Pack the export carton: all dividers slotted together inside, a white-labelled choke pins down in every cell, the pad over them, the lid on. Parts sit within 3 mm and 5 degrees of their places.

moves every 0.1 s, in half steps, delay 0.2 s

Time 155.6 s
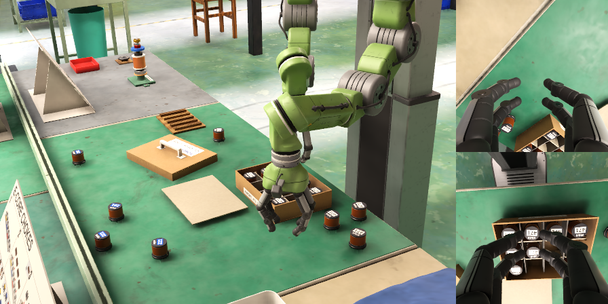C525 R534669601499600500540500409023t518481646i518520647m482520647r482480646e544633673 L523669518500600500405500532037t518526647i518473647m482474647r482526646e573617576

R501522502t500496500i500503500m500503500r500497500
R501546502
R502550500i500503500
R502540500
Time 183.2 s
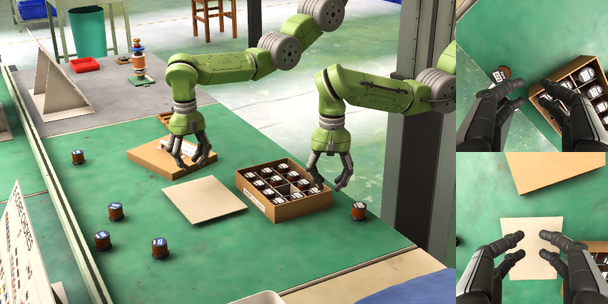C525 R464670600501600500588500548023t518480647i518520646m482520646r482480646e528608644 L556670563499600500401499512023t519520647i518480646m482480647r482520647e626624593

L542502488499480497500
L517502496501492498500
hold
L502500501
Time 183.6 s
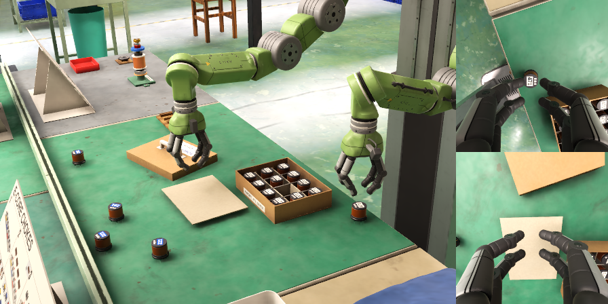C525 R465670600500600500588500548023t518480647i518520646m482520646r482480646e528608644 L571670558499600500402499483023t519520647i518480646m482480647r482520647e635625598

L502502501t499503500i500497500m500497500r500503500
L502520501498500499500t499506500i500494500m500494500r500506500
L501540503m500495500
L501550503t500503500
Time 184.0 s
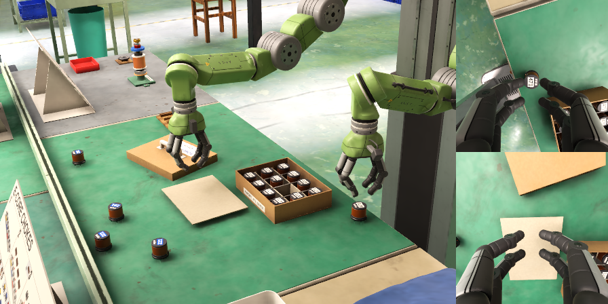C525 R464671600501600500588500548023t518480647i518520646m482520646r482480646e528608644 L571671558500600500402500482024t519520647i518480646m482480647r482520647e635625598

L500546500
L500536500
L502524501
hold
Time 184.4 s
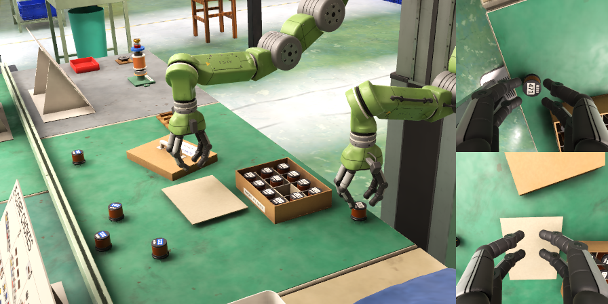C525 R465670600500600500588500548023t518480647i518520646m482520646r482480646e528608644 L571680558500600500402500482035t518525647i518475646m482475647r482525647e636627598

hold
hold
hold
hold
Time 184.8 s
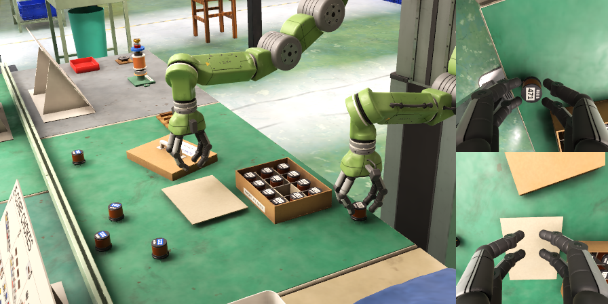C525 R465670600500600500588500548023t518480647i518520646m482520646r482480646e528608644 L571683558500600500402500482035t518525647i518474646m482475647r482525647e636628598

hold
hold
L501500503
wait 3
Lt500494500i500505500m500506500r500494500
Lt500489500i500511500m500512500r500488500
Lt500488500i500511500m500512500r500488500
